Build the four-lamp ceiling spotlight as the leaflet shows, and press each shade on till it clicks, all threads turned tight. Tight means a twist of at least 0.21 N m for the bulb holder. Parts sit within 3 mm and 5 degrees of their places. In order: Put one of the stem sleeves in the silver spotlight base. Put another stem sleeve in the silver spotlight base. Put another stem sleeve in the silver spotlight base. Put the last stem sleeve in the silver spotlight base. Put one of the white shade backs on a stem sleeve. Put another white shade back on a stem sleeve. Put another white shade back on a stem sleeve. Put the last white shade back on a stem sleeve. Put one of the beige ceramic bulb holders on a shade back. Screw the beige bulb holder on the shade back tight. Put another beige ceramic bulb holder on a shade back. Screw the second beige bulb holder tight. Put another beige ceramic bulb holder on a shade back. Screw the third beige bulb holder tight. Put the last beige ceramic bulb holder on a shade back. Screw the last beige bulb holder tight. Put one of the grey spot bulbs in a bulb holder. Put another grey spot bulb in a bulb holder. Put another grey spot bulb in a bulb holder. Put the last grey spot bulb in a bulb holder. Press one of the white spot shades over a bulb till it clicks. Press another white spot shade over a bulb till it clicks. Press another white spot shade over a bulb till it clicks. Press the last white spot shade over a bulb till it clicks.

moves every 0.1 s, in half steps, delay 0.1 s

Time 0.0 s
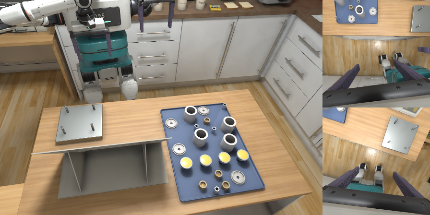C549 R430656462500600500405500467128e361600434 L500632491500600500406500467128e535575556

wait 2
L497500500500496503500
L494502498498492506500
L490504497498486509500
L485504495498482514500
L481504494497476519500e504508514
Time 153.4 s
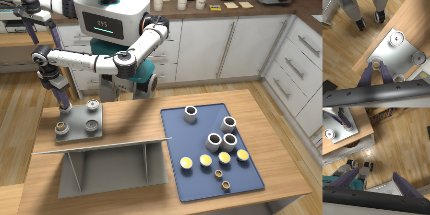C549 R368656480500600500406500535128e314616525 L397690417500600500572500430028e472628415

L498504499500582500510
L500504500500540500507
hold
hold
L498504499500500500500
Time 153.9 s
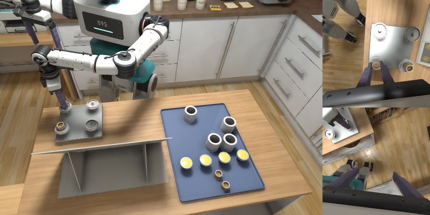C549 R368656480500600500406500535128e314616525 L397691417500600500541500409035e472629415

hold
L500498500500476500500
L502498501500432500500e501494498
L500500500500402500500
L500500500500394500500
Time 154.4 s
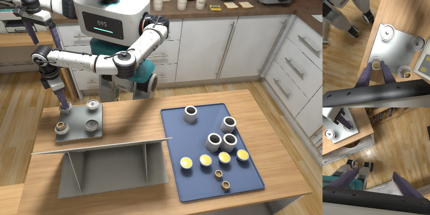C549 R368656480500600500406500535128e314615525 L397691417500600500575500434035e472628415

L500500500500394500500
L500500500500394500500e501496498
L500500500500394500500
L500500500500394500500
L500500500500392500500
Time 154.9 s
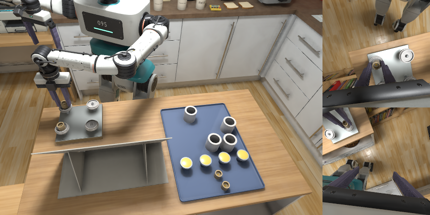C549 R368656480500600500406500535128e314616525 L397690417500600500596500528035e472629414

L500500500500392500500
L500500500500394500500e500500500
L500500500500394500500
L500500500500394500500
L502502501501394498500e500496500
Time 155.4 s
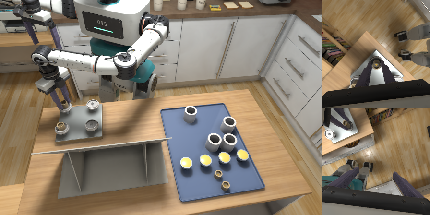C549 R368656480500600500406500535128e314615525 L397690416500600500528500596035e472630414

L500500500501394498500
L500498500500392500500
L500500500500392500500
L500502500500394500500
L500500500500394500500e497500500
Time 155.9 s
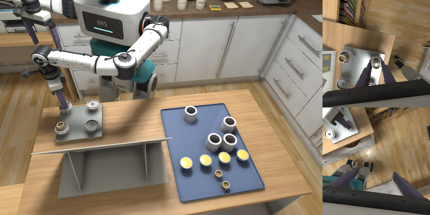C549 R368656480500600500406500535128e314615525 L397691417500600500434500575035e472630415

L500500500500394500500
L500500500500394500500
L500500500500392500500
L500500500500392500500e497498500
L500500500500394500500
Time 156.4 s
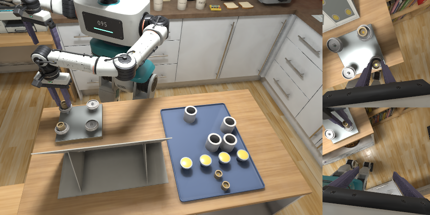C549 R368656480500600500406500535128e314616525 L397691417500600500401500484035e472631415

L500500500500394500500
L500500500500394500500
L500500500500418500500e500502500
L500500500500460500500
hold
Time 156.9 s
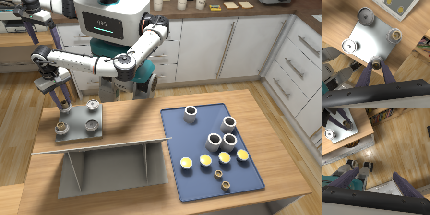C549 R368656480500600500406500535128e314615525 L397690417500600500441500419035e471631415

hold
L500500500500500500485
hold
hold
hold
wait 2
